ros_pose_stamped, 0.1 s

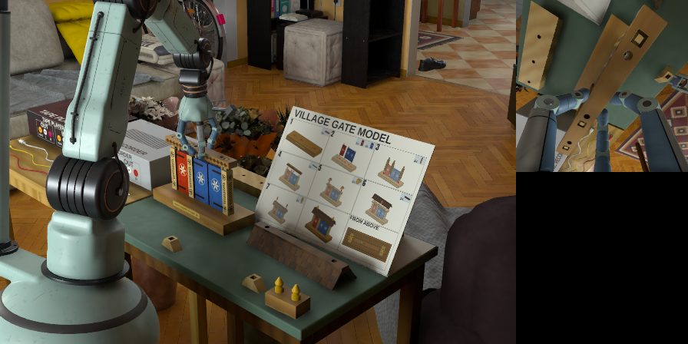R 424 108 174, 5 0 -100, -97 24 -5, 28, tips 0 -28 147, 16 11 145, -16 10 144. Base. Camera -877 -978 812, 76 53 -38, 57 -82 -1
pose: {position: {x: 0.4245, y: 0.1077, z: 0.1740}, orientation: {x: -0.618, y: 0.786, z: -0.016, w: 0.020}}
gripper: {position: 0.0280}
thumb: {thumb_x: 0.0000, thumb_y: -0.0284, thumb_z: 0.1467}
index: {index_x: 0.0156, index_y: 0.0106, index_z: 0.1447}
middle: {middle_x: -0.0155, middle_y: 0.0105, middle_z: 0.1444}
base: {forward: 0.0000, left: 0.0000, turn_left: 0.000}

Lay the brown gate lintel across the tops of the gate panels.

pose: {position: {x: 0.4244, y: 0.1077, z: 0.1691}, orientation: {x: -0.618, y: 0.786, z: -0.016, w: 0.020}}
gripper: {position: 0.0128}
thumb: {thumb_x: 0.0000, thumb_y: -0.0143, thumb_z: 0.1417}
index: {index_x: 0.0119, index_y: 0.0007, index_z: 0.1412}
middle: {middle_x: -0.0144, middle_y: 0.0023, middle_z: 0.1423}
base: {forward: -0.0001, left: 0.0000, turn_left: 0.000}
